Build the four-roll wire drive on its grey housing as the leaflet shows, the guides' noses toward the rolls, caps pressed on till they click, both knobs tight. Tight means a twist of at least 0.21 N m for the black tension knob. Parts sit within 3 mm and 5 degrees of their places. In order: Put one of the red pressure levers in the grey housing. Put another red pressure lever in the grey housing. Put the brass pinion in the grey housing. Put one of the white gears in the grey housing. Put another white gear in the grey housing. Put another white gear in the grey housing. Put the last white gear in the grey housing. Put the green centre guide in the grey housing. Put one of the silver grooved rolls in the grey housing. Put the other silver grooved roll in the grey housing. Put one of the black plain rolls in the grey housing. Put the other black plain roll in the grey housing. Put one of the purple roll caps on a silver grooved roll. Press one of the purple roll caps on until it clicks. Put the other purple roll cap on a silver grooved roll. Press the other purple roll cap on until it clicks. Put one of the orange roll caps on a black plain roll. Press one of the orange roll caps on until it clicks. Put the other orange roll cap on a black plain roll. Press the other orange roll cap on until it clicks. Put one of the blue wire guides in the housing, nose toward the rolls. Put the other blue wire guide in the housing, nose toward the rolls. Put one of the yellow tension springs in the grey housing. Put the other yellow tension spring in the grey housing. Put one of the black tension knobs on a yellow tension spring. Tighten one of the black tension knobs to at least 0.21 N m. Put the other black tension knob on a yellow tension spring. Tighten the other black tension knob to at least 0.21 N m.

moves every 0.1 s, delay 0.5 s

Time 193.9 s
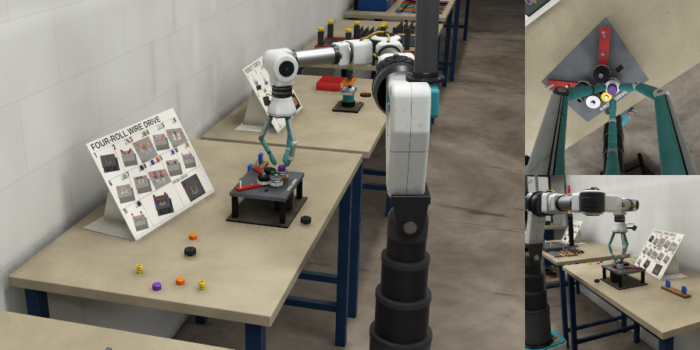C520 R511694800500600500600500508024t500482700i516510700m483510699e592618837

R500505498t500499501i502501501m499501501
R501507499t500501500i498498500m503498500
R501508499t500505499i494496498m506496498
hold
Rt500505498
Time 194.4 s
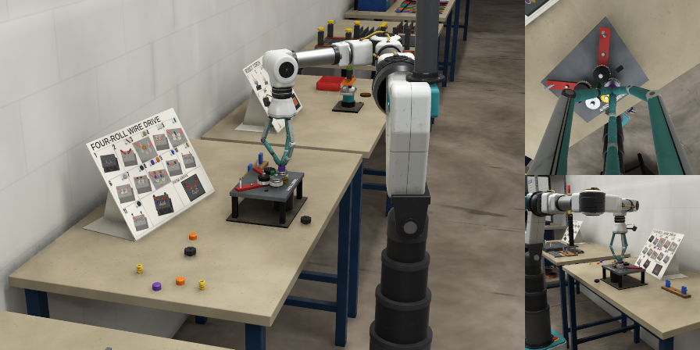C520 R511695800500600500600500508003t500492699i506504698m493504699e591618837

hold
hold
R501497498t500503499i497498499m503498499
R499489495t500496500i503502501m497502501
R492484484499498499500t500489501i511507502m490506502
R484483471500497500500t500487502i513508502m488508502
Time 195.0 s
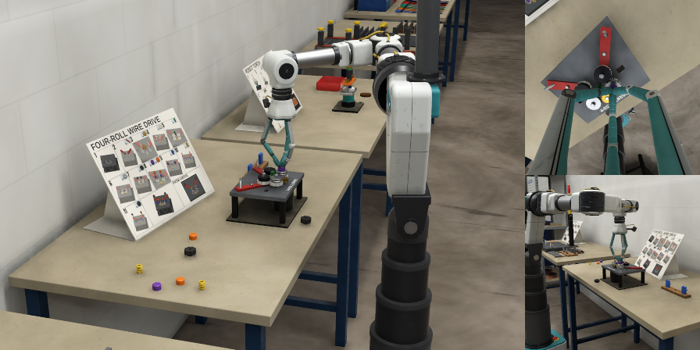C520 R511696799499600500600501508000t500493698i505503697m495503697e591618837

R476490457500495500500t500492501m491505501e455500499
R471498449500495500500e443499496
R469504444500494500500e438498492
R468507444500494500500
R468509444500494500500
R469510445500494501500
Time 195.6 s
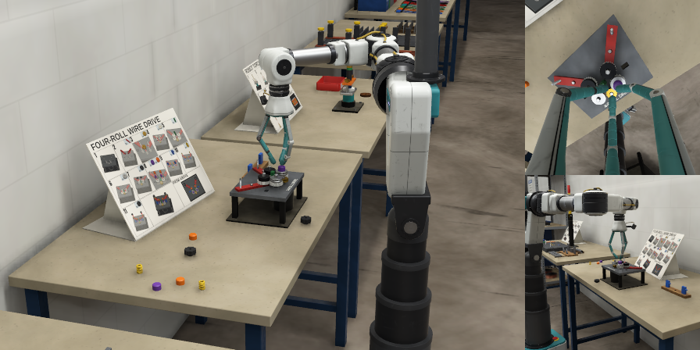C520 R508692795500600500600500510021t500482699i514508699m486508699e586618838

R469512445500493501500
R469512445500493501500
R469513445499494500500e445505468
R469513445499494500500
R469513445500494501500
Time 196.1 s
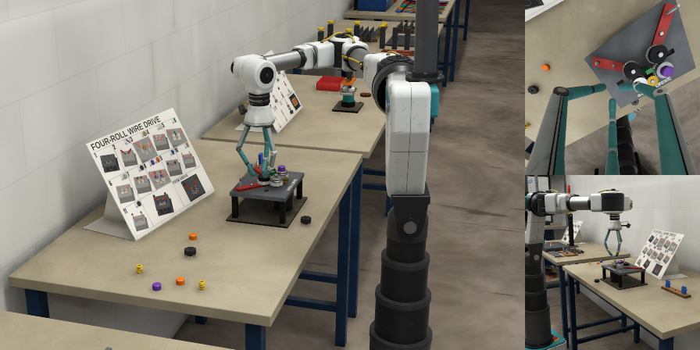C520 R494694772501600500598499519029t500479699i518511699m482510699e557618833

R470513445500494501500
R469513445500494501500
R469513446499493501500
R469513445499493501500
R469512445500494501500e466507452
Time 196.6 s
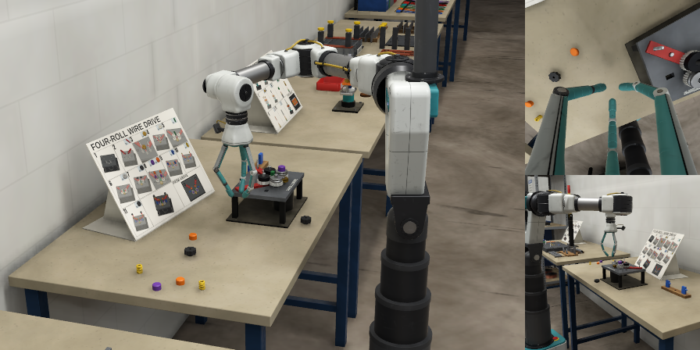C520 R479700747501600500596499529029t500479699i518511699m482510699e529620819

R469512445500494501500e469506450
R469513445500494501500
R470513446500494501500
R470513446500494501500
R469513446499493502500
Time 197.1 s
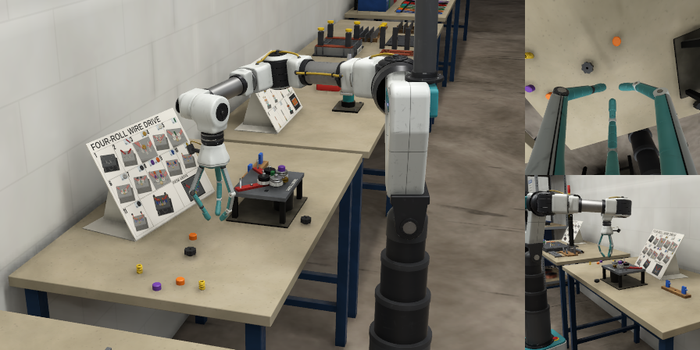C520 R465706723501600500592499538029t500479699i518511699m482510699e508625799

R469513446499493502500
R471513448500494502500
R473512452500495501500
R477512459500496501500
R481512466500496501500
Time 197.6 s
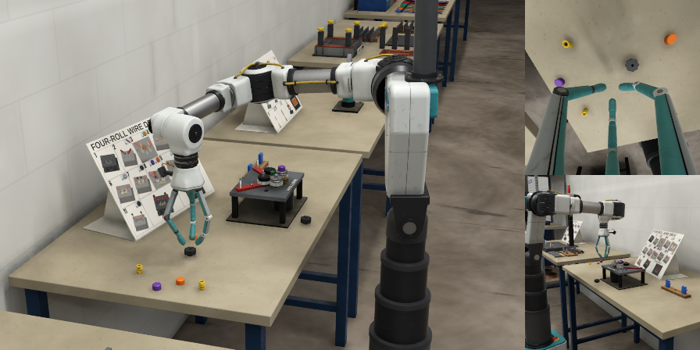C520 R450713698502600500588498547029t500479699i518511699m482510699e495628773

R487512476
R492512485
R497509493
R499507497
hold
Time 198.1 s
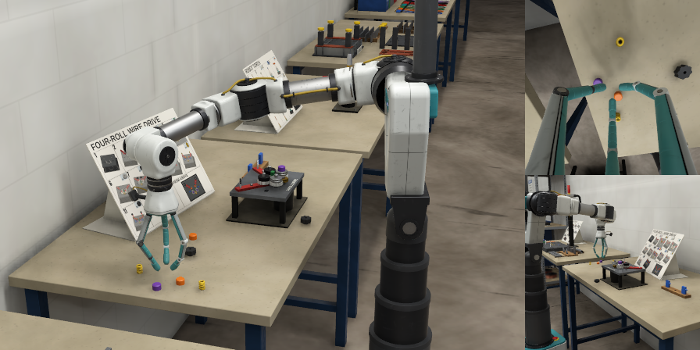C520 R437719676502600500584499555029t500479699i518511699m482510699e490633745

R501502499
hold
hold
hold
R502500502
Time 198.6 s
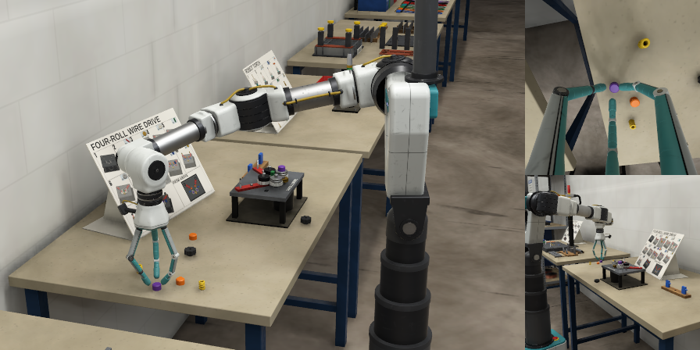C520 R433724669501600500582499557029t500479699i518511699m482510699e491635735

R502501504
R501505504
R501507502
R501507500
R501504499
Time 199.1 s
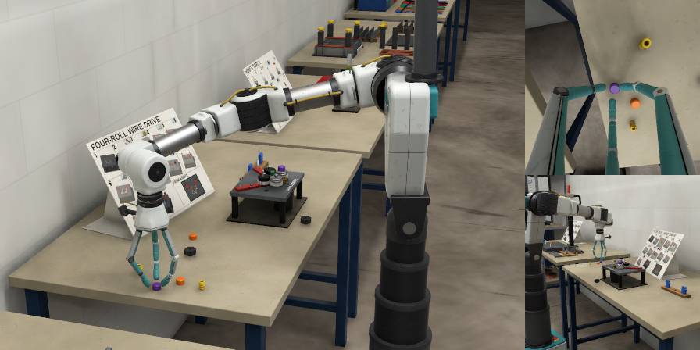C520 R433725669501600500582499557029t500479699i518511699m482510699e491636735

hold
hold
hold
Rt500505500i496497500m504498500
hold
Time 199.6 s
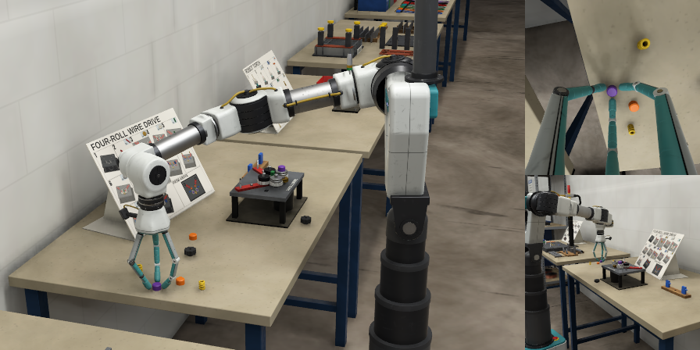C520 R433727671501600500582499557029t500479699i518511699m482510699e491637736

Rt500505500i496498500m504498500
R501499499t500505500i495498500m504498500
Rt500501500m500499500
Rt500503498i496497498m504497498
Rt500507497i491494496m510494496
Rt500508497m511494496
R502495499
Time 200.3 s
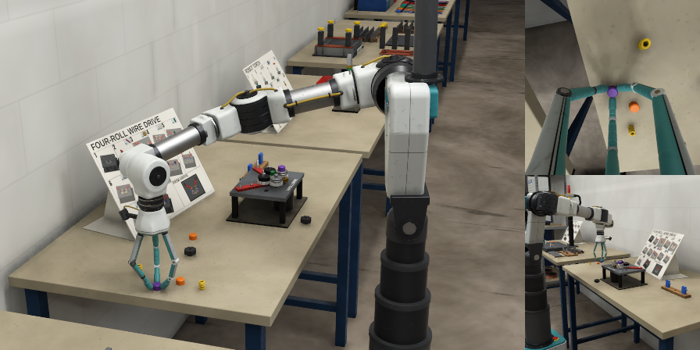C520 R433728671501600500582499557020t500484700i514508700m486509700e491637736

R502488500
R506482508500501501500i491495496
R514480520500502500500
R523480534500503500500
R530481545500504500500t500508498i490495497m510493496
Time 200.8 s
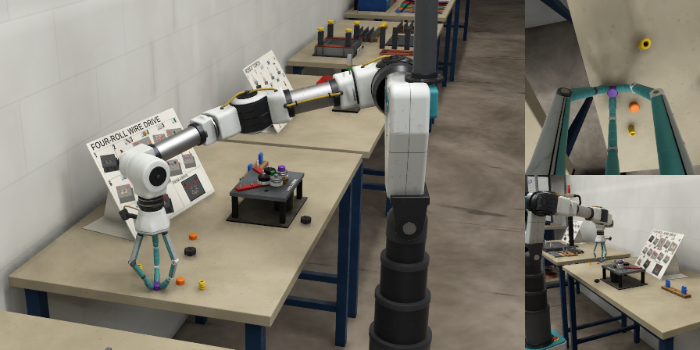C520 R433728671501600500582499557017t500485699i513507699m487508699e491637736

R535482552500504499500t500509497i489494496m512492495
R537484555500504499500t500510497i488493496m513491495
R537483555500504499500i487493495m514491495
R537484554500505499500
R538484554500505498500
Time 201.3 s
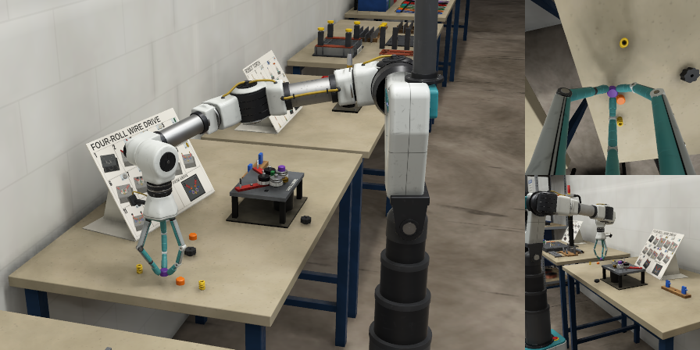C520 R438720679499600500584500554017t500485699i513507699m487508699e491634747

R537484554500505498500
R537484555501504499500
R537484555501504499500
R537484554501504499500e539488551
R537484554500505499500
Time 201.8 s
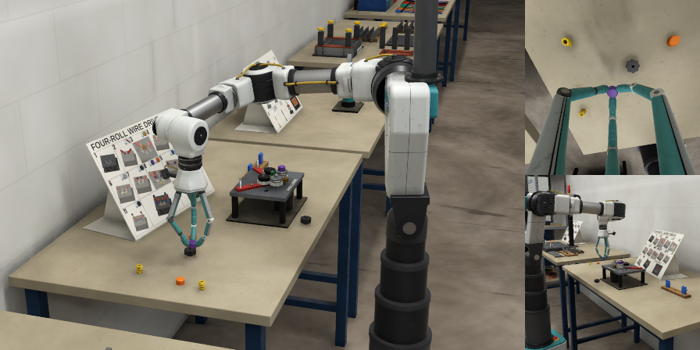C520 R454713704499600499587501548017t500486699i513507699m487508699e497629778

R537484554500505499500
R537484554500504499500
R537483554501504499500
R536483554501504499500
R536483554501505499500
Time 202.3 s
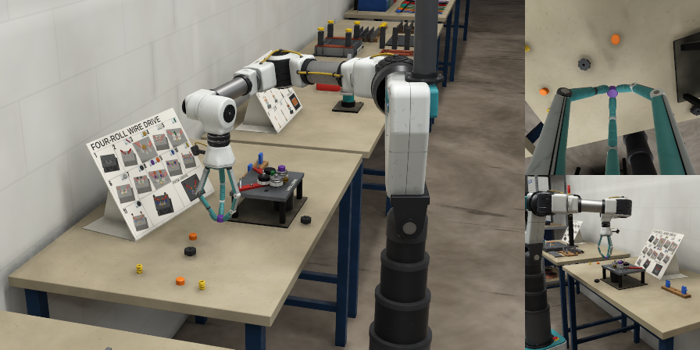C520 R471706729499600500591501542017t500486699i513507699m487508699e513624804

R537484554501504499500
R536485552501504499500
R534486549500504499500
R530487544500504499500
R526489538
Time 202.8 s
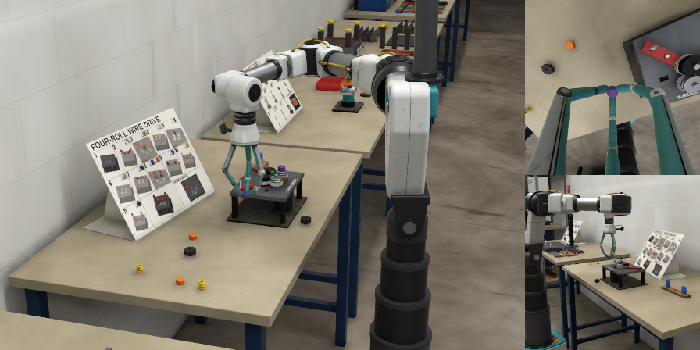C520 R487699754499600499593501536017t500486699i513507699m487508699e537620824

R521494529501502500500
R515498521
R510502513
R505504506
R502504501
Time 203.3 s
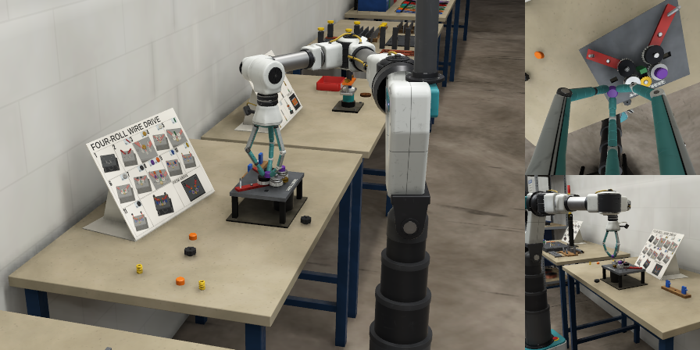C520 R502693777500600499596500530017t500486699i513507699m487508699e566619836

hold
R500501498
hold
hold
hold
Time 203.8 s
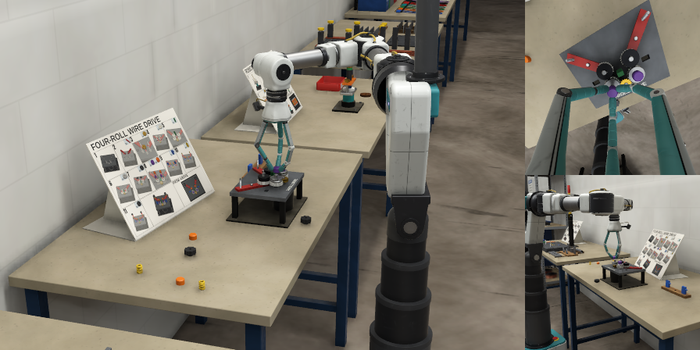C520 R507694785500600500596500528017t500486699i513507699m487508699e579618837

hold
Rm514490494
R500500499
R500501499
R500503499
R501504499
R501505499
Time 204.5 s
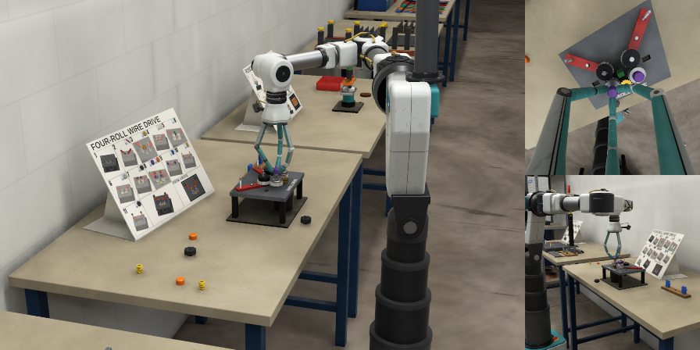C520 R507695785500600500596500528017t500486699i513507699m487508699e578619837

R501505499
R501504499
R501502499
hold
Ri488492495
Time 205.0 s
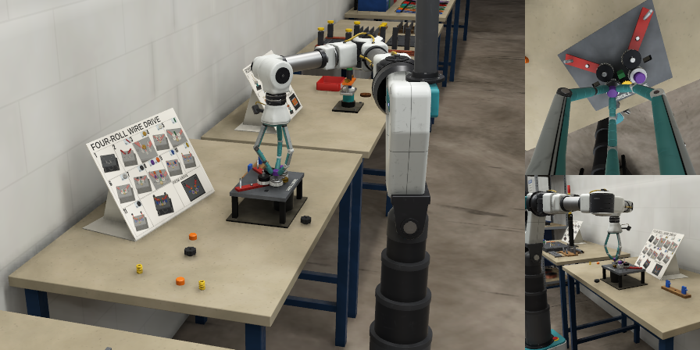C520 R507696785500600500596500528017t500486699i513507699m487508699e578619837

hold
hold
Rt500505499i494497498m507495498
Rt500501500i500501500m500500501
Rt500499500i501501500m499500500
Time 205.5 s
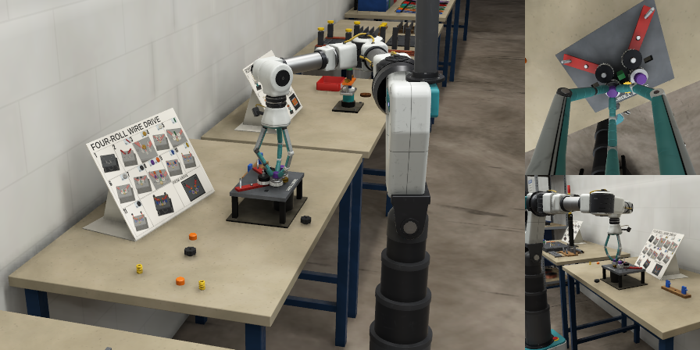C520 R507698785500600500596500528017t500486699i513507699m487508699e578619837

Rt500499500i501501500m499501500
Rt500498500i501501500m498501500
R501498499t500497500i502501500m498501500
R501494499t500495500i504502500m497502500
R501491498i504502500m497502500
R501490498
